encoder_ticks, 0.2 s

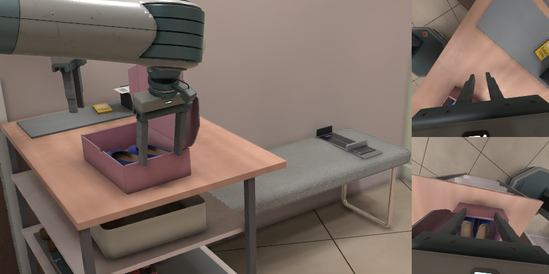R joints 81 19 -103 94 86 -63 -23, 578 16 827, -3 22 -98, -99 -15 0, 83. L joints 91 71 -113 119 78 -70 12, 475 420 857, 2 1 -100, 60 80 2, 33. Torso joints 730. Base. Camera 178 -1142 1331, 38 85 -36, 90 -42 -5
2975,2264,871,3115,3021,1336,1784,83,3079,2857,767,3397,2936,1248,2189,33,730,0,0,2048

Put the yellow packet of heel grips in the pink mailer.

2972,2259,865,3110,3016,1334,1787,84,3088,2881,768,3287,2982,1259,2144,47,728,0,0,2048
